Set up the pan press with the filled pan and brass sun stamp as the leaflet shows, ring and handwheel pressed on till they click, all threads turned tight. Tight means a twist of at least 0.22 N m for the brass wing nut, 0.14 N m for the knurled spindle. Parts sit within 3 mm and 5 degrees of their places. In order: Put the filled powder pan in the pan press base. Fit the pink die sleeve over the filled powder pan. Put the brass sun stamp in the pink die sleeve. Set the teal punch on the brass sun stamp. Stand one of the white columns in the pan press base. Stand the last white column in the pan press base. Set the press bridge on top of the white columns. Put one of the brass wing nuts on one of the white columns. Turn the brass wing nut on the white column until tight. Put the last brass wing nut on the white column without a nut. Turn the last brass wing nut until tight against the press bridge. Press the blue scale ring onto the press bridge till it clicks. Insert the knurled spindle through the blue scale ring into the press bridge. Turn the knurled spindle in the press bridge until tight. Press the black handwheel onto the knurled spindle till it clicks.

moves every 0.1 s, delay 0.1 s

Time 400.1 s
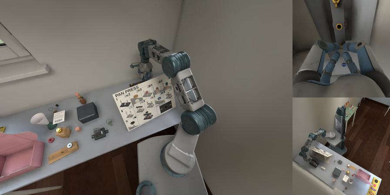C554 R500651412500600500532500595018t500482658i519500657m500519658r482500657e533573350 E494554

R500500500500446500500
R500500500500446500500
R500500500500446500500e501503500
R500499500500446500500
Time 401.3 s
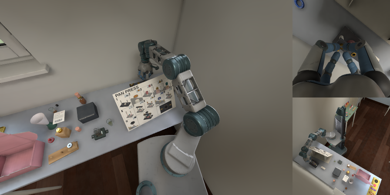C554 R500651412500600500410500456018t500482658i519500657m500519658r482500657e534576350 E494554

R500510499500479500500
R500514500500494500500
R500512500
R500508500500512500500
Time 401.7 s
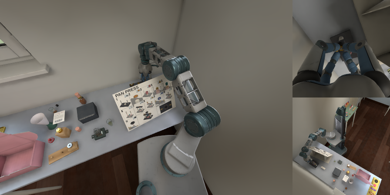C554 R500655412500600500427500432018t500482658i519500657m500519658r482500657e534578350 E494554

R500504500500534500500
R500501500500550500500e501500499
R500500500500555500500
R500500500500555500500i499500500
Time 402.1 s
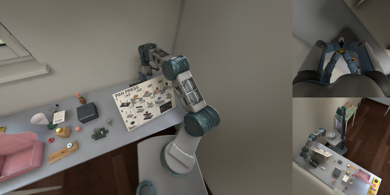C554 R500657412500600500403500476018t500482658i519500657m500519658r482500657e534578350 E494554

R500501500500556500500
R500500500500556500500e499499501
R500500500500556500500
R500500500500555500500r500500501
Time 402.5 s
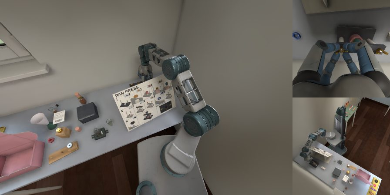C554 R500657412500600500416500554018t500482658i519500658m500519658r481500657e534577350 E494554

R500500500500555500500i498500500e500499500
R500500500500556500500
R500500500500556500500
R500500501500556500500i499500499r500500499
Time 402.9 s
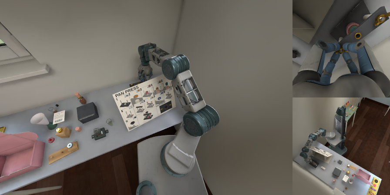C554 R500657412500600500480500598018t500482658i519500658m500519658r481500658e533576350 E494554

R500500501500555500500r501500499
R500500500500555500500i499500499e500501500
R500500500500556500500r501500499
R501500500500556500500
